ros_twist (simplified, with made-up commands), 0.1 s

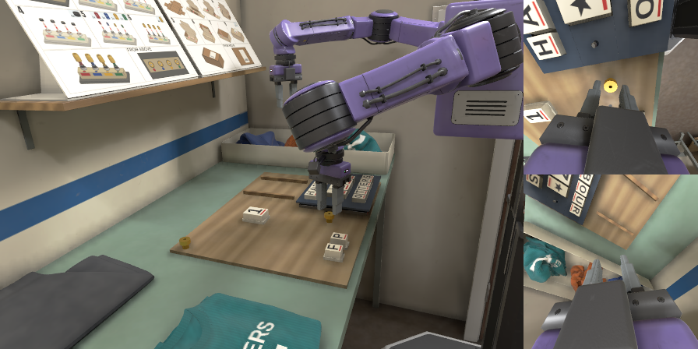R 581 -169 271, 0 0 -100, 74 68 0, 36. L 354 111 52, 0 0 -100, -95 32 0, 36. Base. Camera 118 952 452, 43 -84 -33, -90 -44 -5

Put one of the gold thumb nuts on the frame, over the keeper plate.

right_twist: {linear: {x: 0.000, y: 0.000, z: 0.000}, angular: {x: 0.00, y: 0.00, z: 0.00}}
right_gripper: {position: 0.036}
left_twist: {linear: {x: -0.001, y: -0.001, z: -0.028}, angular: {x: 0.00, y: 0.00, z: 0.00}}
left_gripper: {position: 0.036}
cmd_vel: {linear: {x: 0.000, y: 0.000}, angular: {z: 0.00}}
